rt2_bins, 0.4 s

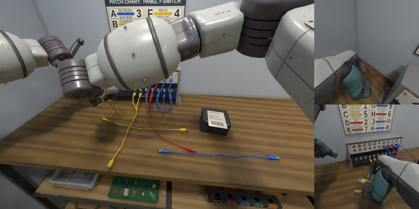R 760 193 153, 35 41 -84, 75 -66 -1, 2, tips 25 41 133, 28 70 136, 9 56 79. L 978 320 186, 42 -36 -83, -65 -76 0, 14, tips 24 -34 133, 26 -82 135, 9 -54 93. Base. Head -5 34. Camera 263 -8 459, 83 -7 -56, -9 -100 0

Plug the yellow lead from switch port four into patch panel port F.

0 146 95 136 128 128 69 255 128 128 128 128 128 128 128 128 128 128 128 128 128 128 128 225 128 128 128 128 128 128 128 128 128 128 128 128 128 128
